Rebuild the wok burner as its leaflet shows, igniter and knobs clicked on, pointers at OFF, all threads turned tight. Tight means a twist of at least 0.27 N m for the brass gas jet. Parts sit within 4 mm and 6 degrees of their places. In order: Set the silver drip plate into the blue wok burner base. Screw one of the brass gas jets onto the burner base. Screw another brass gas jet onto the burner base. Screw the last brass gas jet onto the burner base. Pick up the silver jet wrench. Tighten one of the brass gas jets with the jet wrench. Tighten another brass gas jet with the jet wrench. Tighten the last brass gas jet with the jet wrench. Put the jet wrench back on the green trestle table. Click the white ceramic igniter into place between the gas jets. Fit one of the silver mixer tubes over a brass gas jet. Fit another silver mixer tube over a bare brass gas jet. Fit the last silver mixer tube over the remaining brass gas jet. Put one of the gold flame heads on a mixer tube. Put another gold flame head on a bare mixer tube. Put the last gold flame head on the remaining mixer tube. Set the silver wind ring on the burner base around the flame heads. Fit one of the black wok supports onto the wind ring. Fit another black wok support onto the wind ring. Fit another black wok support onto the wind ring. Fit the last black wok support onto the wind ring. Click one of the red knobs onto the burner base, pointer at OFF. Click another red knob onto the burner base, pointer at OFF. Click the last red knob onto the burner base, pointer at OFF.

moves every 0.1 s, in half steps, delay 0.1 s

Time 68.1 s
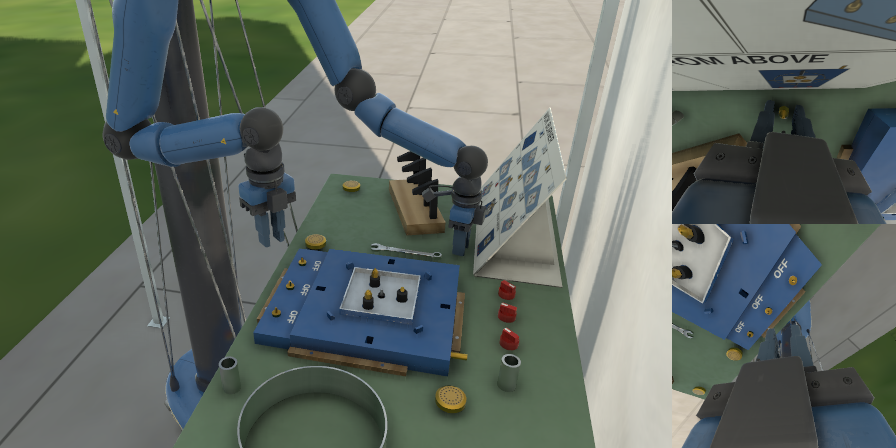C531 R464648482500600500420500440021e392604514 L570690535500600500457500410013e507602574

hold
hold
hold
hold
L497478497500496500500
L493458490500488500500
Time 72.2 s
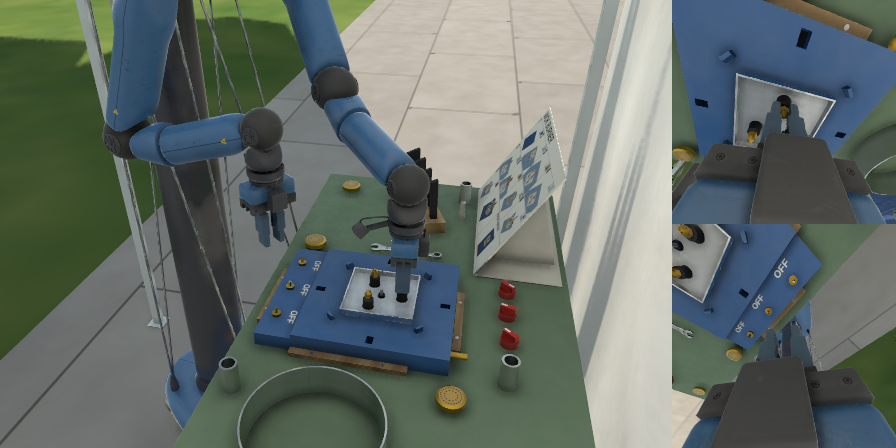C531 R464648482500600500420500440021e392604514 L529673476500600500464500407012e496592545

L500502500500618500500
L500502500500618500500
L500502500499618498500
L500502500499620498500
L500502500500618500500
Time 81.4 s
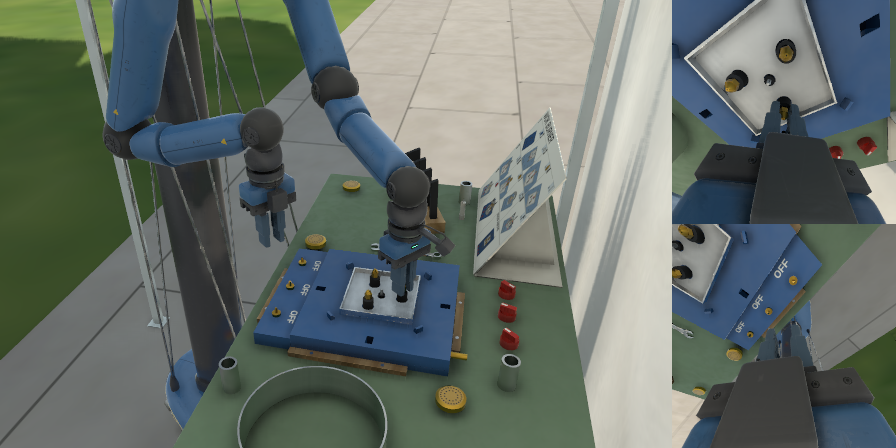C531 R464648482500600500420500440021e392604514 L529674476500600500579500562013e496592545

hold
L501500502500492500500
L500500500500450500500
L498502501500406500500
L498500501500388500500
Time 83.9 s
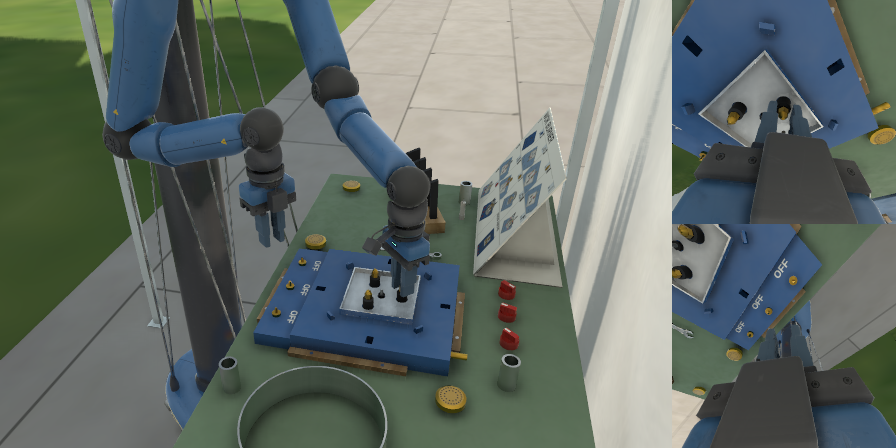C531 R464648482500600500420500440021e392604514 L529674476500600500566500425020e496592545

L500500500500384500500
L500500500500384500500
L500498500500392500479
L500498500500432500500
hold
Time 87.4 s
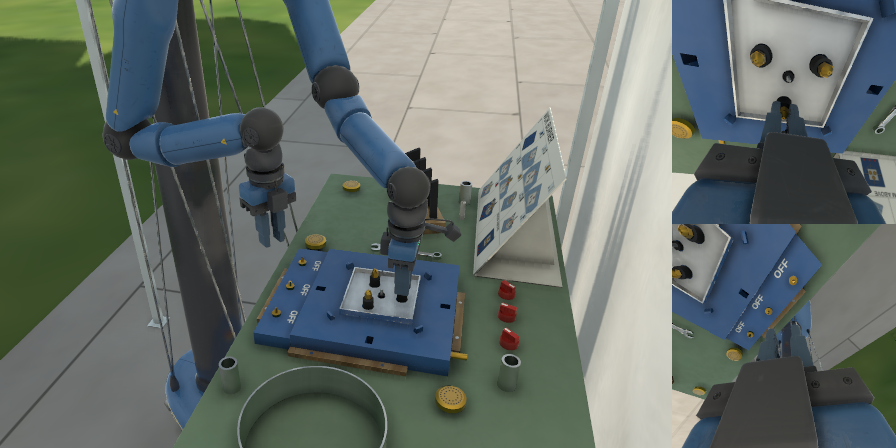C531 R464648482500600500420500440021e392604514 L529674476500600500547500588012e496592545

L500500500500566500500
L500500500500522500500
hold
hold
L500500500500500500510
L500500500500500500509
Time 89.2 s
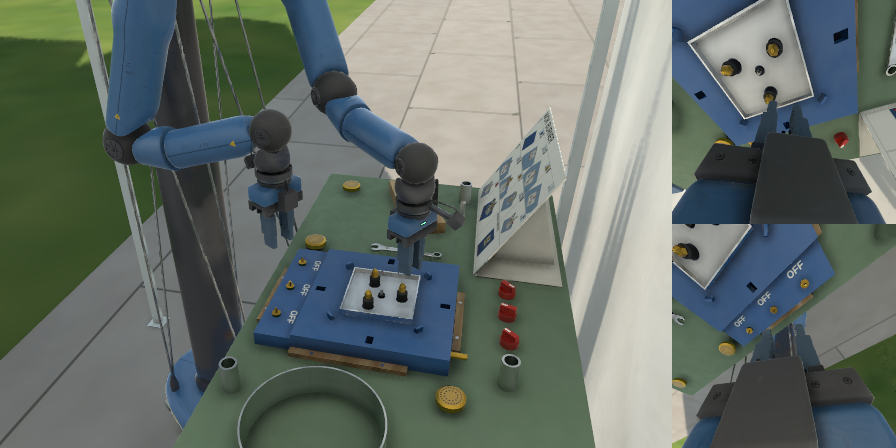C531 R469650485500600500437500423032e393605510 L534664483500600499568500573021e495596551

R576524544500404500500 L571468589500442500500
R576526544500400500500 L572474593502440499500
R576526544502400499500 L572476593502440501500
R577526546502400499500 L570478594502440499500
R577526546501400498500 L570478594502438499500
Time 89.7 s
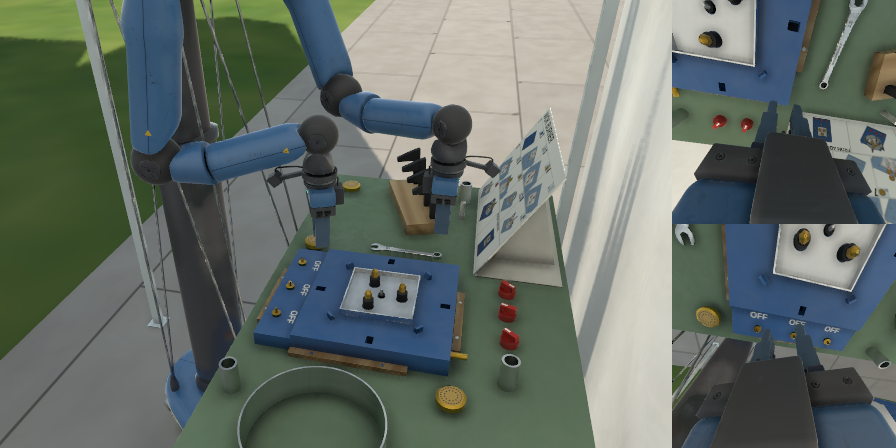C531 R490657497499600500525500403032e409611499 L554655507500600499519501598021e499602565

R574524544502400499500 L572480591502438499500
R576524544500400500500 L574482590502440499500
R576526544499400498500 L572484593500440500500
R576528544502398499500 L572482593500440500500
R576526544502398499500 L572482591502440499500
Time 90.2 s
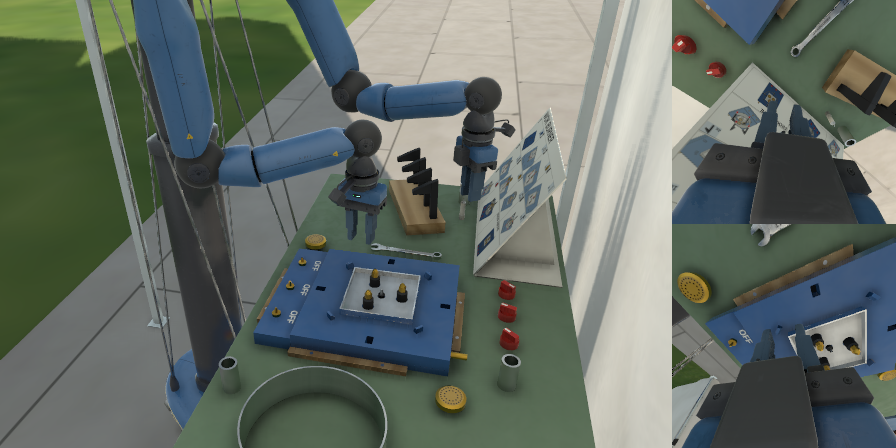C531 R513666511499600500597501476032e435612499 L575650535500600499456501590021e507602576

R577526546501400498500 L570486592502440499500
R576530544499400498500 L570486592500440500500
R574532544500400500500 L569488588500442500500
R576532544502400499500 L562492581502446499500
R574536542502402499500 L548502563502460499500
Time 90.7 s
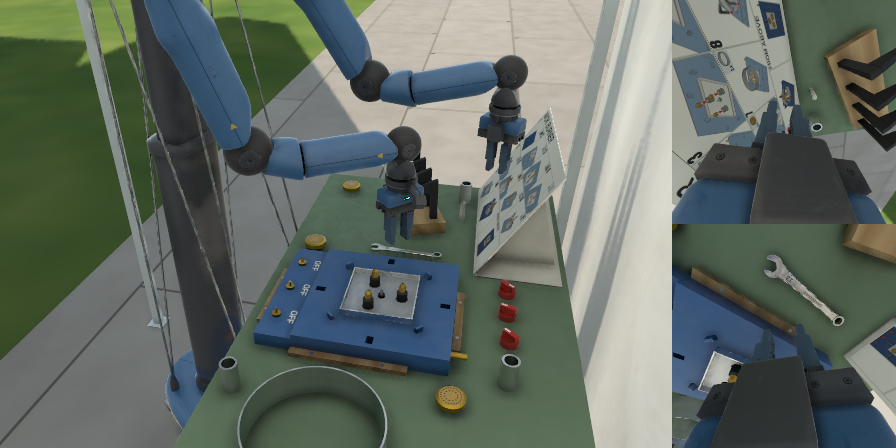C531 R535675524499600500575501567032e458607505 L594646560500600500414500552021e519598583

R568540538501410498500 L531508541500474500500
R551538528501432498500 L514504519500486500500
R531532518499456498500
R512518507499478498500
R502504501 L498498499
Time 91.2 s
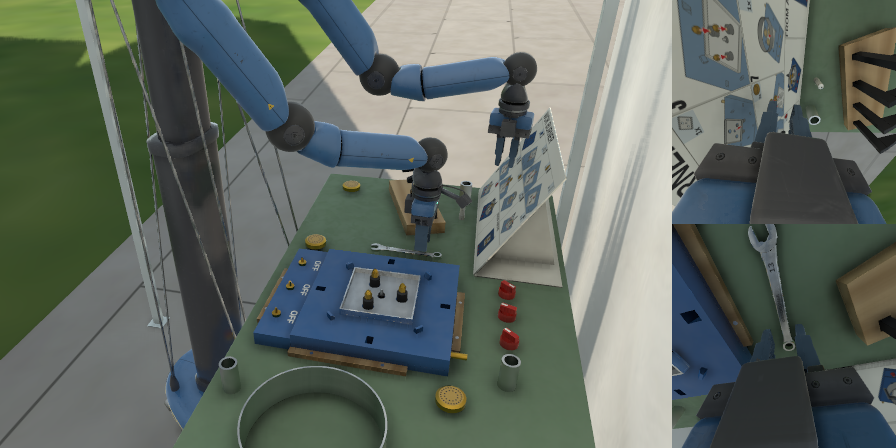C531 R547684531499600499527501596032e474599511 L599648566500600500409500540021e522596585

hold
hold
R502510499502502499500
R502518499
R500522500500502500500
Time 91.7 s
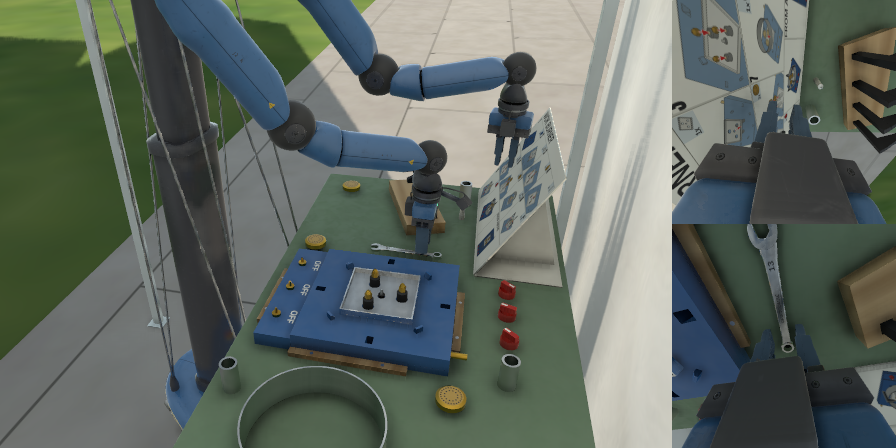C531 R547685531500600500528500596032e474599511 L599647566500600500409500541021e522596585

R500526500
R500520500
R500510500
hold
hold
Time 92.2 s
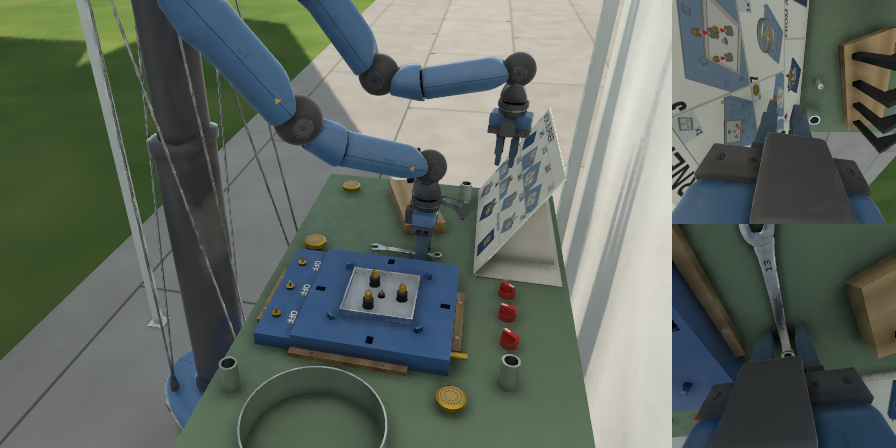C531 R547690531500600500529500596032e478597512 L599648566500600500409500541021e522596585

R500500500500500500468
hold
hold
hold
hold
hold
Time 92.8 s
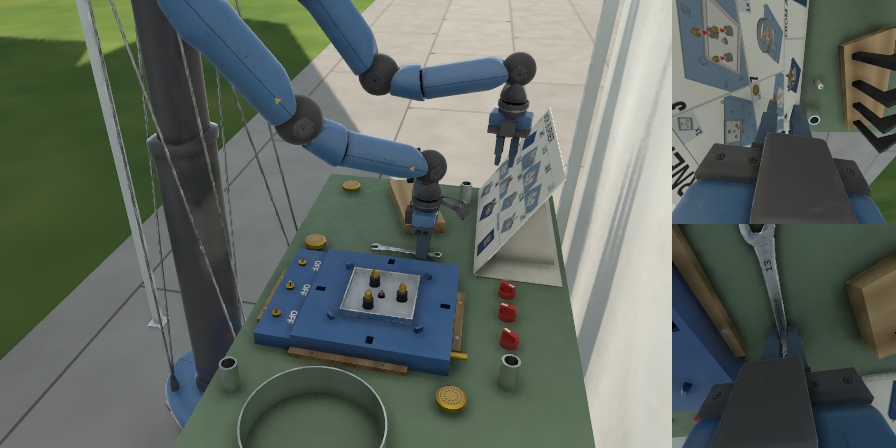C531 R547690531500600500529500596012e478596512 L599648566500600500409500541021e522596585

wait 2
R497476497500502500500
R491450492500504500500
R477436478500512500500
R456432459500524500500
R436440440501534502500
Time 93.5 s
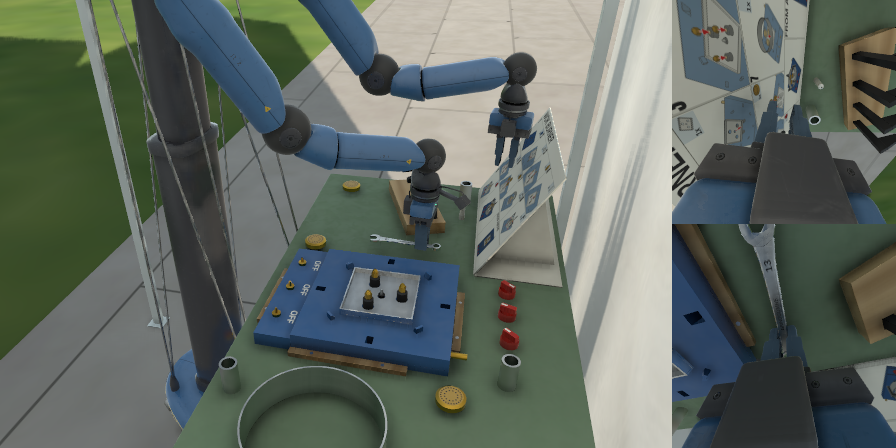C531 R545681528500600500533500594012e470602509 L599648566500600500409500541021e522596585

R421452426501542502500
R415464419498546501500
R414474417498546501500
R417482421501544502500
R423488427501542502500
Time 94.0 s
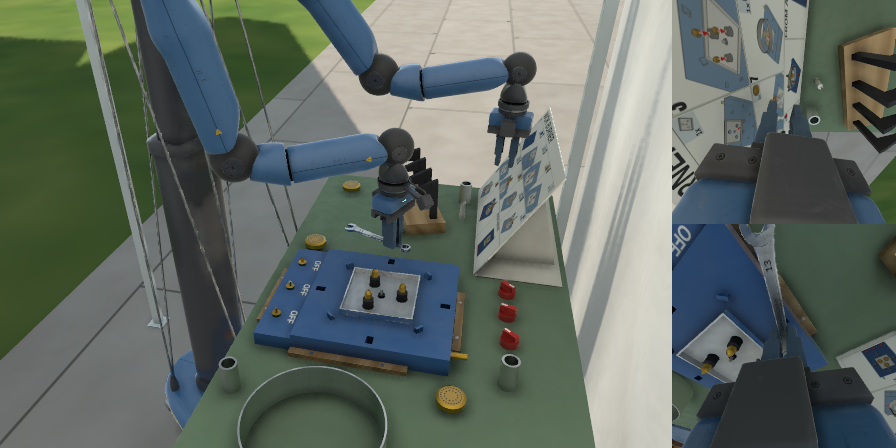C531 R522668506501600500569499572012e439612499 L599647565500600500409500541021e522596585

R442500447499532502500
R462510466499520502500
R482508482498510501500
hold
R500500500
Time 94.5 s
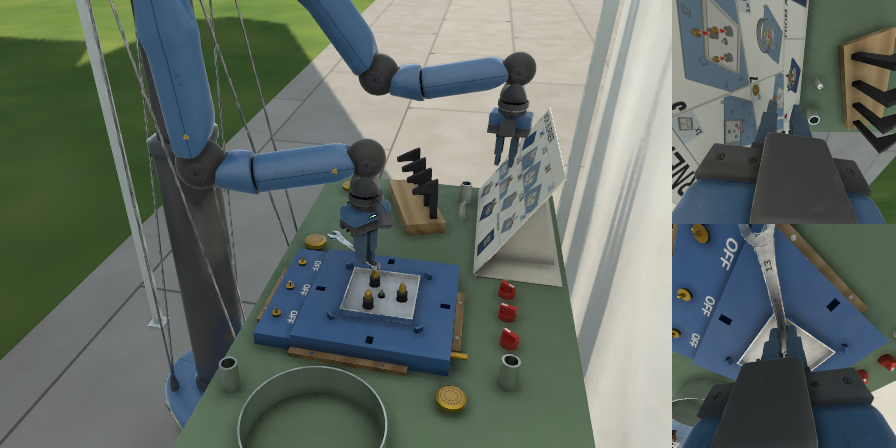C531 R511669496500600500583500556012e431613498 L599647565500600500409500541021e522596585

hold
R500500500
R500506500
R501512502
R501518502
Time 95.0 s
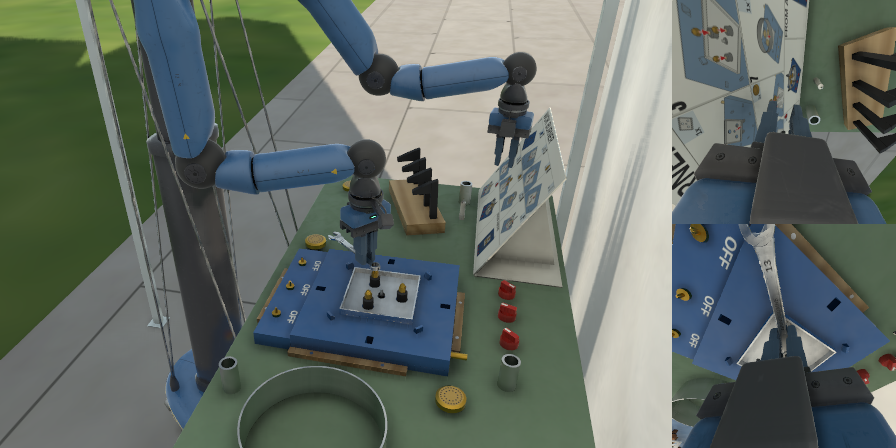C531 R511670496500600500583500556012e431613498 L599648565500600500409500541021e522596585

R500520500
R500514500
R500508500
hold
hold
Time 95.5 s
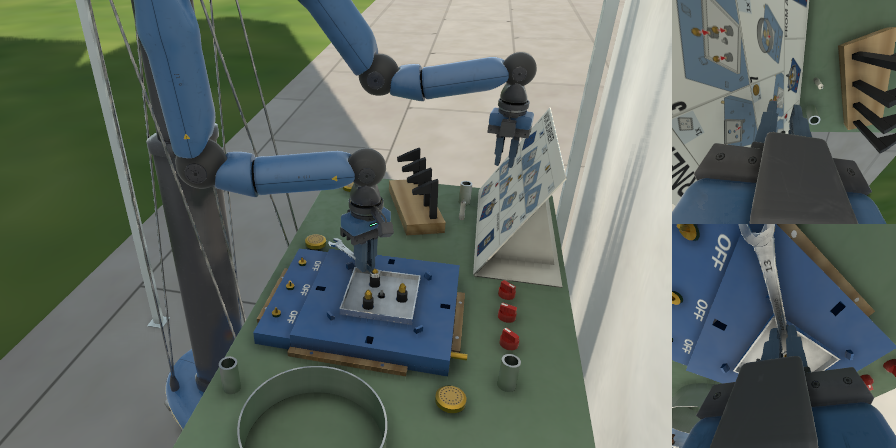C531 R511674496500600500583500556012e431613498 L599648566500600500409500541021e522596585

hold
R510500505500538500500
R519500509500572500500
R523500508500582500500
R526498503502584499500
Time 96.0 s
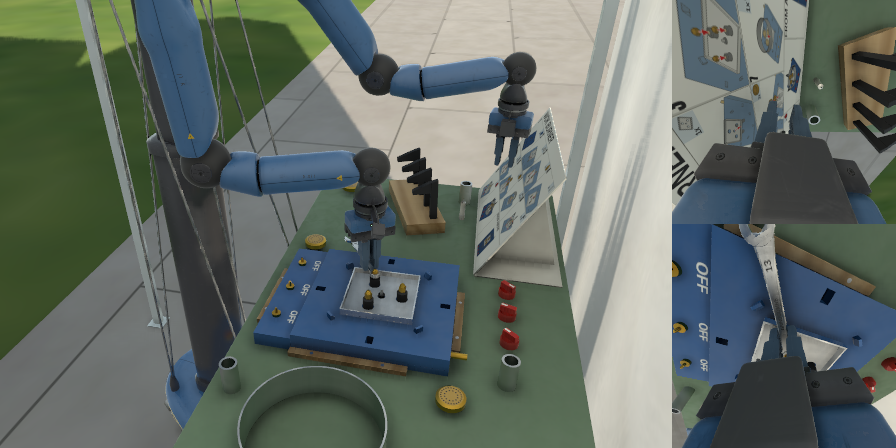C531 R514674497500600500597500523012e433613498 L599647566500600500409500541021e522596585

R525498499502584499500
R524498495500582500500
R522498491500582500500
R521498487499580498500
R514500490498558499500
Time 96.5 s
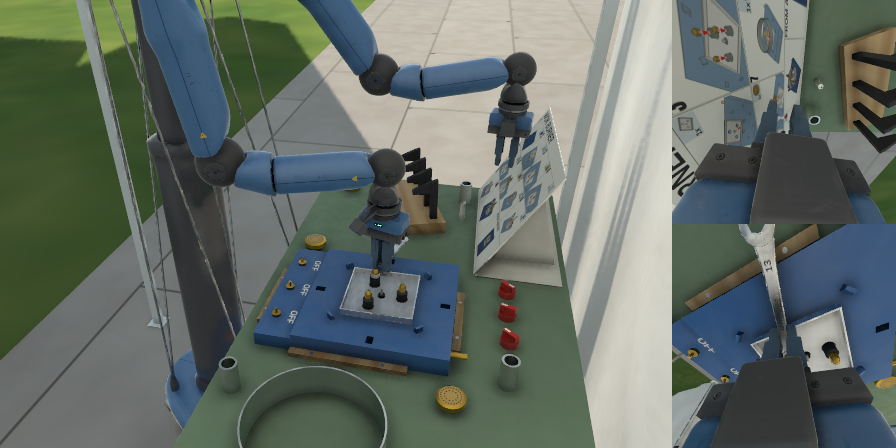C531 R521674496500600501580500440012e441612498 L599648565500600500409500541021e522596585

R508500493498536501500
R506498494500528500500
R506498494500528500500
R506498492500528500500
R506498492500528500500
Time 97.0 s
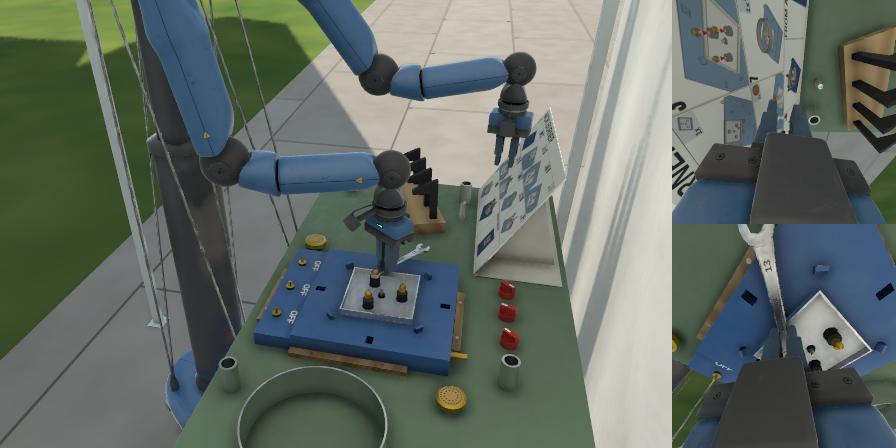C531 R523674494500600501562500421012e443612498 L599647565500600500409500541021e522596585

R504500493498528501500
R504500493498528501500
R500500500500498500500
hold
hold
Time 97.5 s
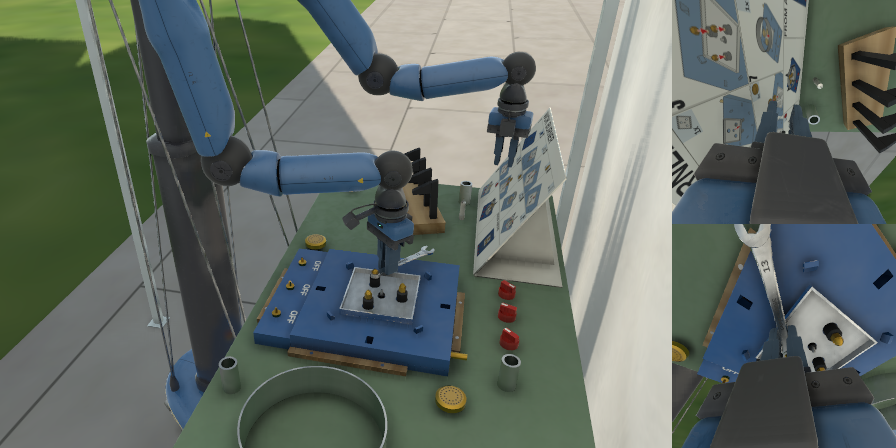C531 R523674494500600501556501417012e444611497 L599647566500600500409500541021e522596585

hold
hold
R499500502500494500500
R497496503500486500500
R499476502
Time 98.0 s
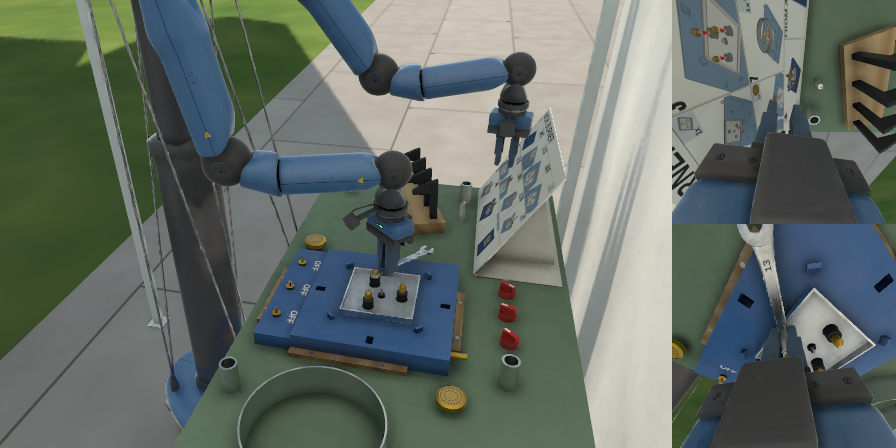C531 R523674494499600501560501420012e443611498 L599648565500600500409500541021e522596585

R501454498500500500500
R514454485500514500500
R528466468500530500500
R549488447499550498500
R563508433498562499500
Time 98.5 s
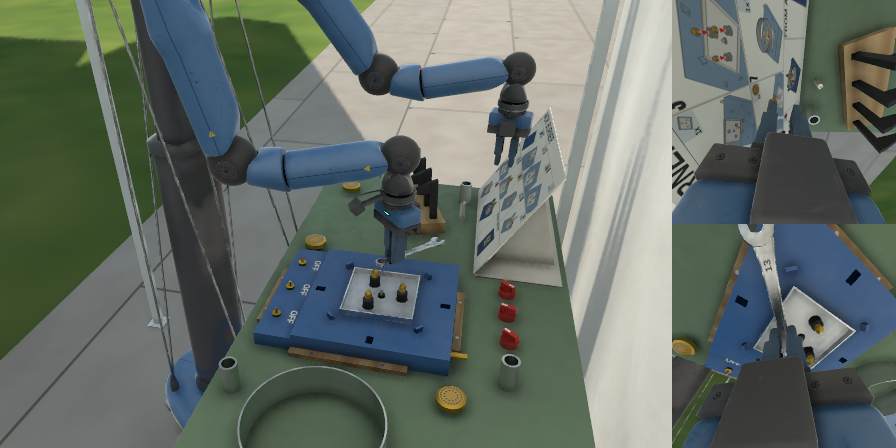C531 R529665487500600501541500409012e450610496 L599647566500600500409500541021e522596585

R555520439498554501500
R537520457500538500500
R517512480499520498500
hold
hold
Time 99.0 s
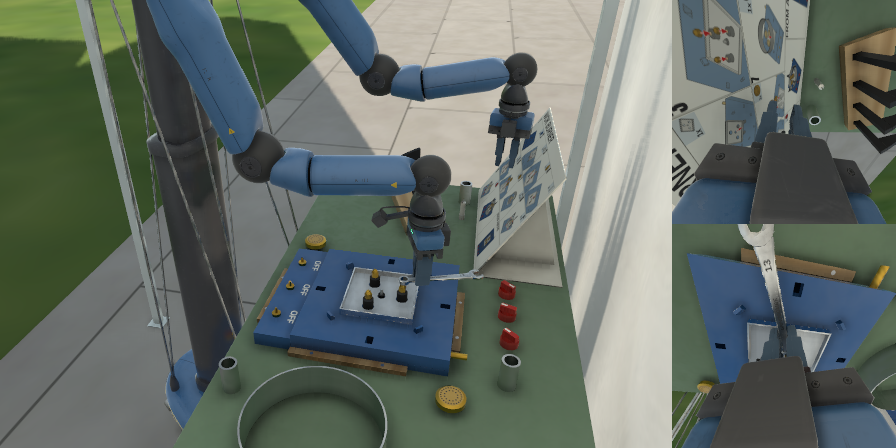C531 R538669477500600500511500401012e459607492 L599648565500600500409500541021e522596585

hold
hold
R502500499
R502504499500498500500
R499508498500496500500
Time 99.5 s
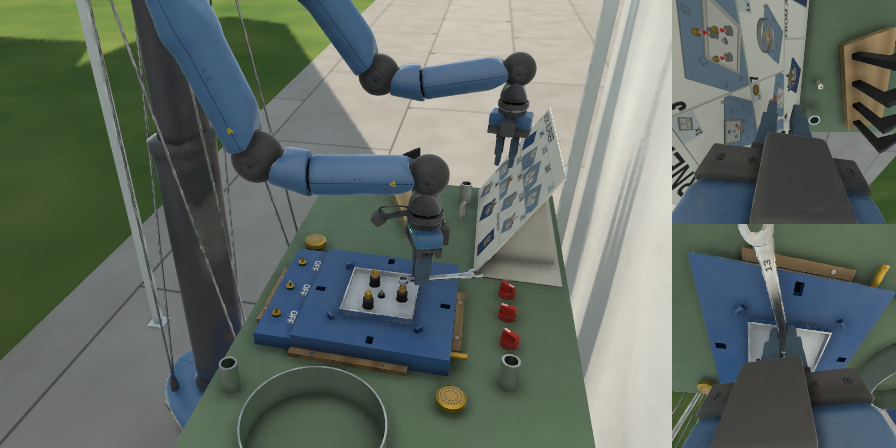C531 R538669477500600500511500401012e459607492 L599648565500600500409500541021e522596585

R499514498502496499500
R500520500
R501518502499498498500
R502512499
R502506499
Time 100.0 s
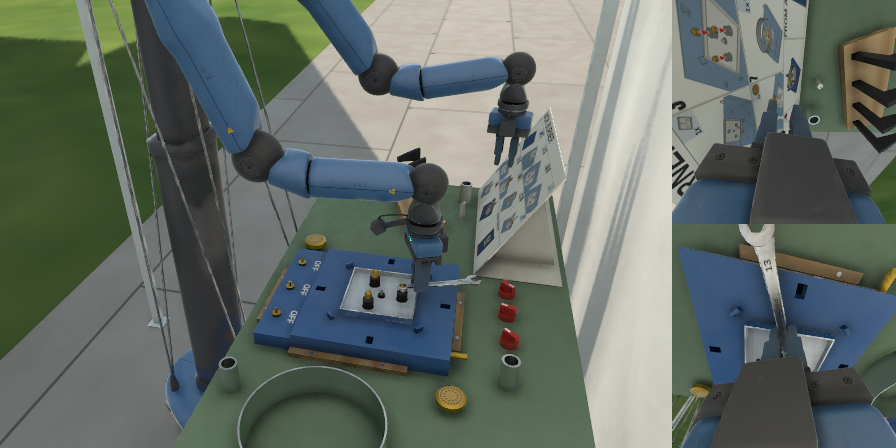C531 R538673477500600500514500401012e460607492 L599647566500600500409500541021e522596585

hold
hold
hold
R503498489500536500500
R501498477500572500500
R498498473499584498500
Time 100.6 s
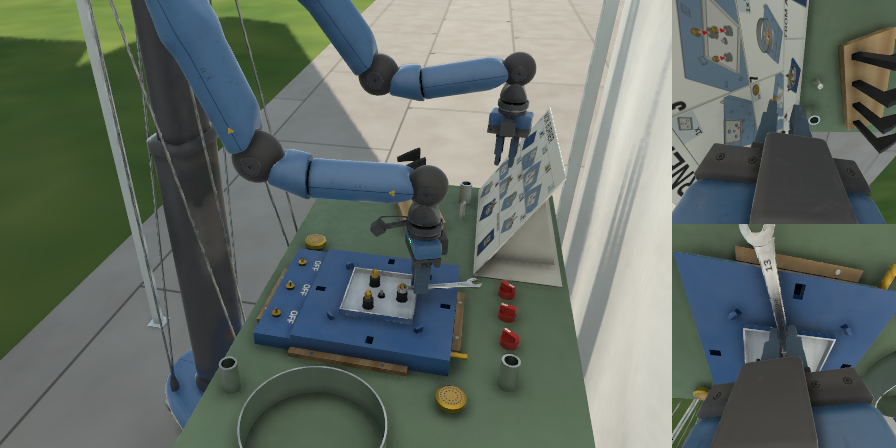C531 R538674476500600500503500400012e460607492 L599647566500600500409500541021e522596585

R494498475499584498500
R491498478500582500500
R487498479498582501500
R484498482498584501500
R481498485498580499500
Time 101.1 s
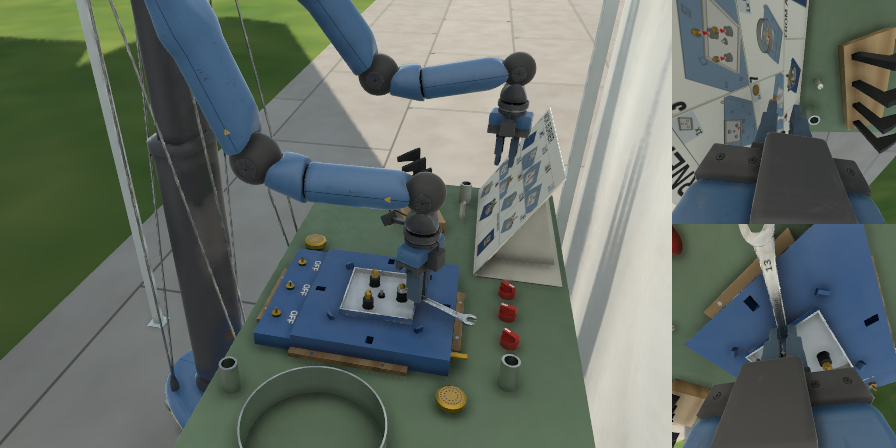C531 R535674470500600501430500429012e458607490 L599647565500600500409500541021e522596585

R484498490499560498500
R490500495500538500500
R493500496501528502500
R493500498500528500500
R495500497500522500500
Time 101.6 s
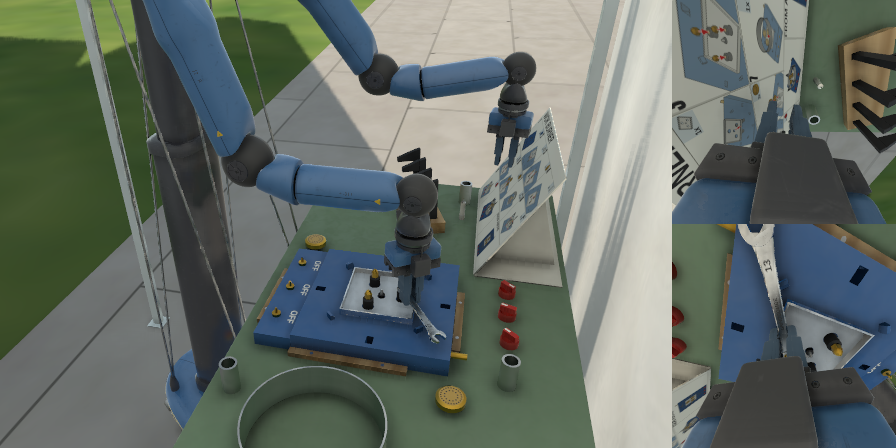C531 R532674468501600500404501471012e455608490 L599647566500600500409500541021e522596585

R498500499501514502500
R498500499500512500500
R500500500500498500500
hold
hold
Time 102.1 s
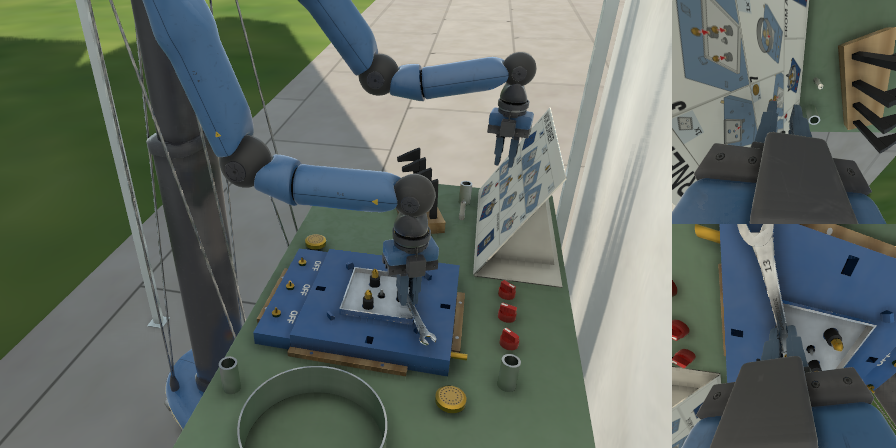C531 R531674468500600500402500479012e454608490 L599648566500600500409500541021e522596585

hold
hold
R498498501499506498500
R498498499499510498500
R498500499500508500500
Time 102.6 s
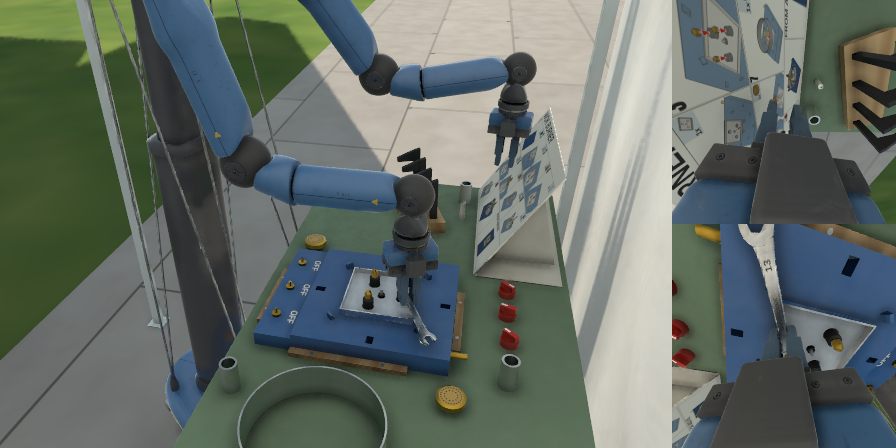C531 R531674467501600500402501482012e453609491 L599648565500600500409500541021e522596585

hold
hold
R498500501500508500500
R496500499500512500500
hold
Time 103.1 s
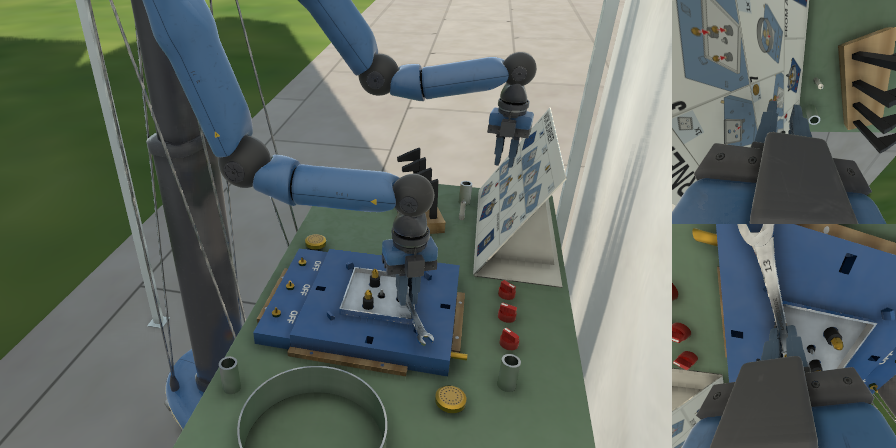C531 R530674467501600499401501486012e453609491 L599648565500600500409500541021e522596585

hold
R502500501501494502500
R504496501501486502500
R504476501500488500500
R500456500499494498500
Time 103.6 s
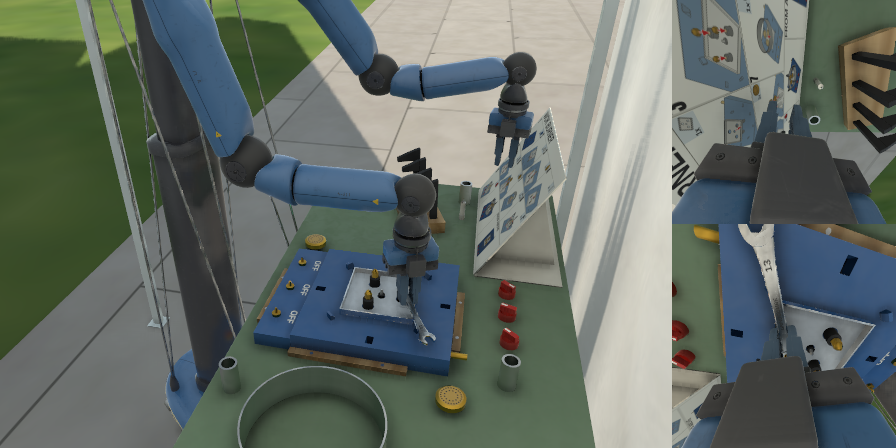C531 R531673467500600500402500480012e454608490 L599648565500600500409500541021e522596585

R487454498500494500500
R470466492501488502500
R452486486501480502500
R436506482501476502500
R443520484501478502500
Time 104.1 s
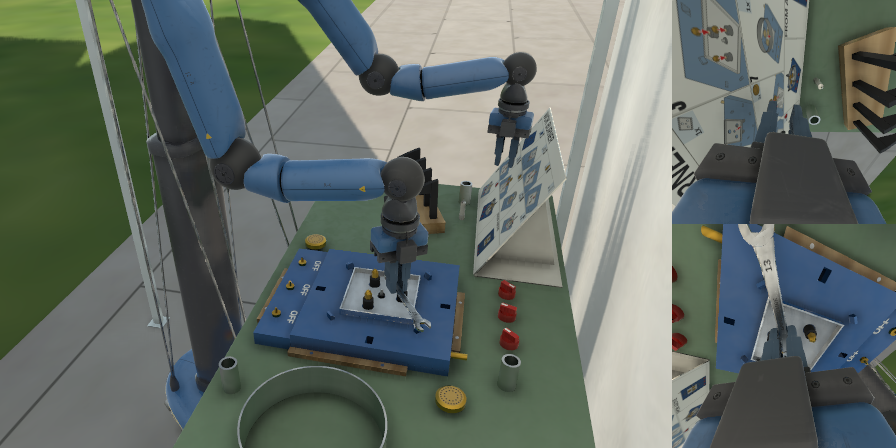C531 R521666465500600500406500466012e446611492 L599648566500600500409500541021e522596585

R459522488500484500500
R479514494500492500500
hold
hold
hold
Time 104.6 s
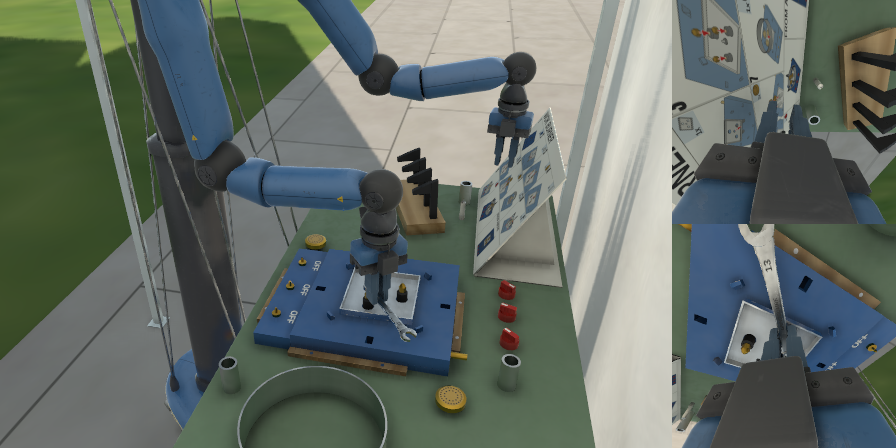C531 R515669463499600501409500459012e441612493 L599648565500600500409500541021e522596585

R498506501498498501500
R498512501498496499500
R498516501
R498518501
R500516500
